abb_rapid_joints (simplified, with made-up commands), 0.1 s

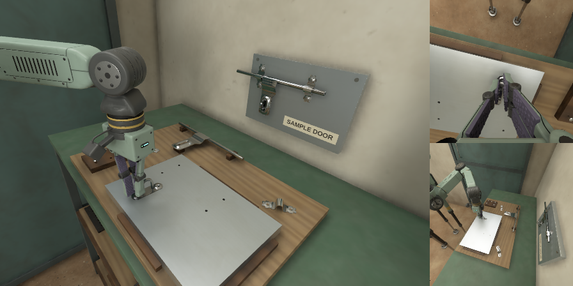R joints -87 105 77 133 70 89 114, 545 100 71, 0 0 -100, -32 95 0, 7. Torso joints 589. Camera 423 -295 406, 56 66 -49, 78 -62 6
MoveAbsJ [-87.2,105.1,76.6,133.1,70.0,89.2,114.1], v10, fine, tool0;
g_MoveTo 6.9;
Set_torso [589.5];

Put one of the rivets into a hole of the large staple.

MoveAbsJ [-86.9,105.1,76.7,133.2,70.1,88.9,113.7], v20, fine, tool0;
g_MoveTo 0.0;
